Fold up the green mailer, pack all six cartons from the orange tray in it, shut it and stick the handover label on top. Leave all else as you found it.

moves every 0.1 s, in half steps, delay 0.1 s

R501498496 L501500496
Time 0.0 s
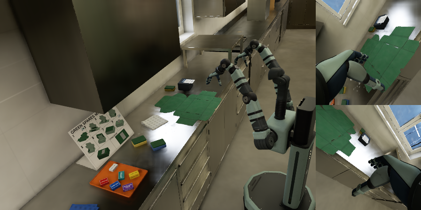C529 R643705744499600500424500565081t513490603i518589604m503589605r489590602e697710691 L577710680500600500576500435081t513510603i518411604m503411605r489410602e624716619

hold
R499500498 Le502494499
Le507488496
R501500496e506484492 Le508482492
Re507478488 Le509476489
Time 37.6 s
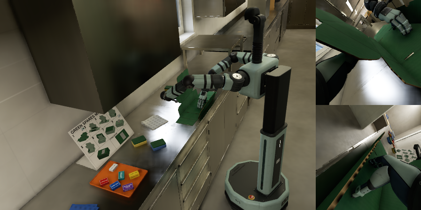C529 R556771710486599506452499412081t513487602i518590604m503593604r490592601e631689748 L501753698512596525458528414024t544412563i522380582m503371586r485378582e528678630

Rt498504501i500499500 L502498501t504501500
R508518506502498499500 L506500500t504501500
R510518507507500510500m501495502 L523514500500506500500t504501500i500498498
R513518509513502523500e525516524 L539532498501510502500
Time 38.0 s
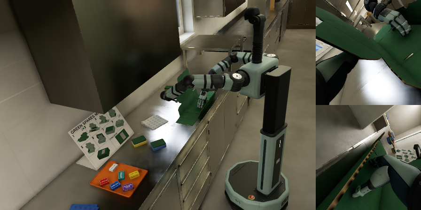C529 R556771710485599506452498412081t513487602i518590604m503593604r490592601e631689748 L501753698513596525457528414025t545412562i522379581m503371586r485378582e528677630

R511518509517502531500i499500500e532520526 L542544493t502500500
R511518509515500533500t499505502m501495501 L536548488500502500500t503501500
R510518507515498533500m501496500 L529550486
R508516506514498529500i500498501 L523550487
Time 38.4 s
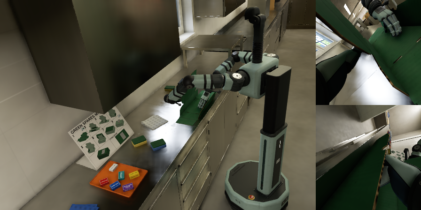C529 R557771710465592517452498413081t510487602i517592603m504590606r490592601e637691753 L509761697514596524454528416024t544411562i522379581m503371586r485378582e528679630

R504514507509500518500t503504501i501497501 L522544488t505502501
Rt504504501i502496502m500501499 L521538486t503502502
Rt505503501i502495502m499503499 L517538485
Rt506503501i503494502 L515536486t499503505
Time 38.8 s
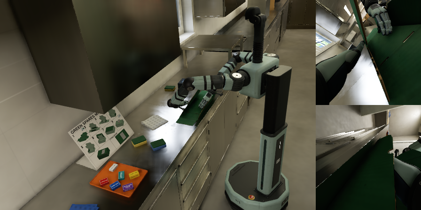C529 R558771711452584524452498412081t508489602i516594602m504588605r490592601e640693755 L514769694515596525453529417024t551412557i522379581m503371586r485378582e528683630

Rt507503502i503494503m499503500 L509534487t498502507
Rt508503502i503493503 L506532490t496502508
R502514506t508503502i502492503 L502528493t496503509
Rt509503501i502492503 Lt496504511
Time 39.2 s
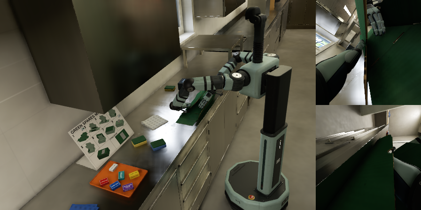C529 R557771711452584524452498412081t509489603i517593603m503591605r490592601e640693755 L518773692515595525454530417023t551411554i522379581m503371586r485378582e528684630

Rt509503501 L501516498t498505511
Rt510503502i502492503 Lt501505510
Lt503506510
Rt510504502 Lt506507509
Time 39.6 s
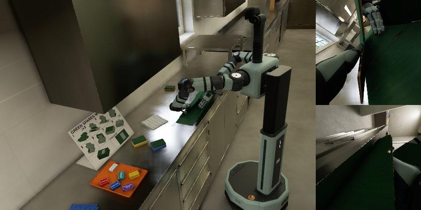C529 R557771711452584523453497412081t510488602i518592603m503592605r490592601e640692755 L517774692516595526454530416022t539409559i522379581m503371586r485378582e528685630

Rt511504502i502492503 Lt510508508
Rt511504501i502491502 Lt507507508i500501500
Lt513509508i501499499
Rt512504501 Lt514510508
Lt516511507i500499499
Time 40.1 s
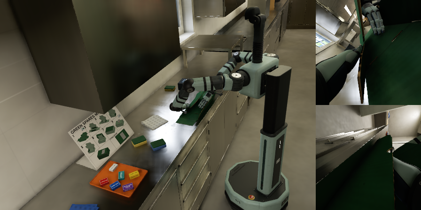C529 R557771711452584523453497412081t511487602i518592603m503592605r490592601e640692755 L517774692516595526454530416021t536409562i522380582m503371586r485378582e528685630

Ri501490503 Lt517511506i500498498
Rt512505502 Lt515510507
Ri501490504 L501510496t520512505
Rt513506502 L490492501t521512504
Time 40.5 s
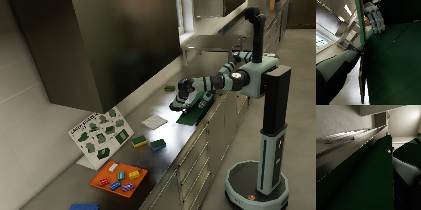C529 R557771711452584523453497412081t511487602i518592603m503592605r490592601e640692755 L517774693516595526455530416024t538411563i522378580m503371586r485378582e528685630

R506516507499502496500i501489504 L475474509
R504516507494502485500 L464468518496504507500t520512502
R502516508486502473500i500490503 L453470525492502508500t510505500
R500516508484502465500t513506502 L445480526490500509500t502500499
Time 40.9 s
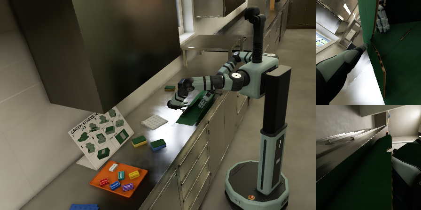C529 R557771711455587522453498412081t511487602i518591604m503592605r490592601e639691755 L512770694514596523454527416034t554421567i522378580m503371586r485378582e528683631

R503516510484502463500t514507502 L442492516490500507500t499499500
R502516508484502463500 L441502496488502508500t498498500
R504518507485502467500 L441506475488500508500t496495498
R508518506490502478500i500492502 L448498454490500507500t495495497
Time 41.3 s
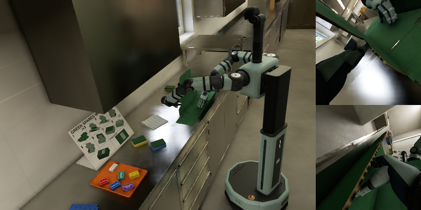C529 R556771711478597511452499412081t513487602i518590604m503592605r490592601e633689750 L499768697509598515452518414034t556421567i522378580m503371586r485378582e528688637

R509518504 L456488438490500507500t493494497
R511518503m500499500 L463484435490500509500t493496499
Rt510507501i499494501 L469486442490500507500
L481490462493500504500t496498500
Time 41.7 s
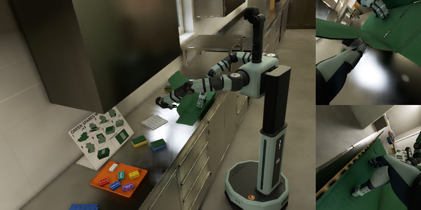C529 R556771711486599506452499412081t515487603i518588604m503592604r490592601e631689748 L488767684504600507451508413028t550415564i522378580m503371586r485378582e528690634

Rt509507501i499495501 L493496481t498499499
Rt509507502 L500498494498500501500t499499499
Ri500495502m500498501 L504498499498500501500
Ri500496502
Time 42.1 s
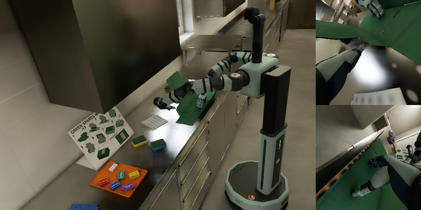C529 R556771711486599507452499412081t514488602i518589604m503592604r490592601e631688748 L484766678502600504451504413026t546413563i522378580m503371586r485378582e528690632

Rt508506502
Ri500497501m500497501
hold
Rt507506501i500498500
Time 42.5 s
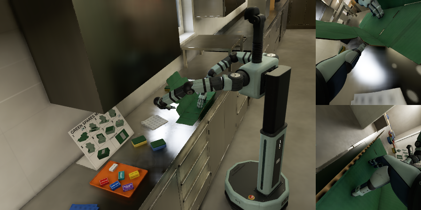C529 R556771711486599507452499412081t514488603i518588605m503592604r490592601e631688748 L484765679502600503451504413026t547413563i522378580m503371586r485378582e528690632

Ri500499500 L502500501
Rm500496500
L504500499
Ri500499501m501496501
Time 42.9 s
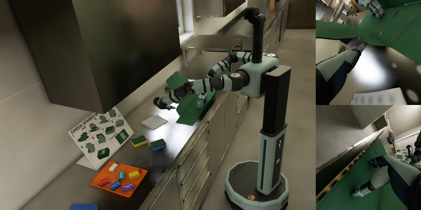C529 R556771711486599507452499412081t514488603i518589604m503592604r490592601e631688748 L484766679502600503451504413026t547413563i522378580m503371586r485378582e528690632

Rt507505501i500499500
Rt506505501
Ri500499500
Rt506506501i500500501m501496501 Li500501501m500498498
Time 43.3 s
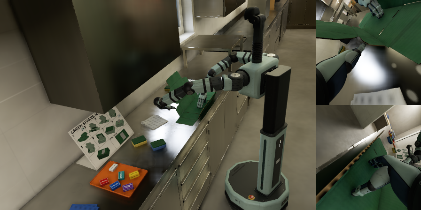C529 R556771712486599507452499412081t514489603i518589604m503592604r490592601e631688748 L484766679502600503451504413026t547413563i522378580m503371586r485378582e528690632

Lt508504501
Rt506507501i500500501 Lt524526511i498503502m500501500r501501501
Rt505508502 Lt522555526i497504504m500510505r502504503
Lt497581533i496506504m500515505r503506504
